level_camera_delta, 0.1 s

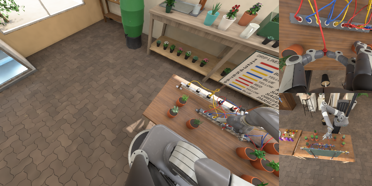R 616 704 115, 12 99 0, 82 -10 -56, 6, tips 0 -17 159, 30 97 176, 0 12 160, -30 102 174. Base. Head 35 61. Camera 858, 0 87 49, 100 0 0

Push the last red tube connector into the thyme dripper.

R497469505511510494494t500516490i500500500m500476484r500506496 B500500500
